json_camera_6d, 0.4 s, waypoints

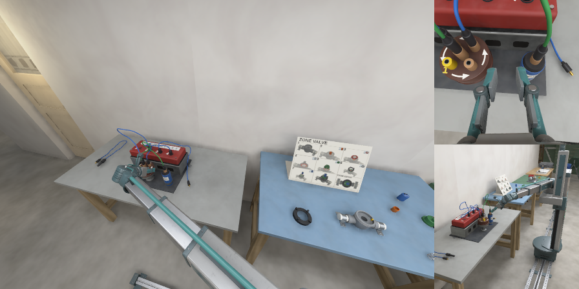R -425 160 917, 11 8 99, 99 9 -12, 28. Base. Camera 901, 0 -78 -62
{"arm": {"position": [-0.425, 0.160, 0.917], "rotation": [0.099, -0.993, 0.069, 0.989, 0.091, -0.121], "gripper": 0.028}, "base": [0.000, 0.000, 0.000]}

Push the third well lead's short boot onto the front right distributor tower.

{"arm": {"position": [-0.312, 0.173, 0.943], "rotation": [0.035, -0.814, 0.580, 0.999, 0.022, -0.030], "gripper": 0.040}, "base": [0.000, 0.000, 0.000]}
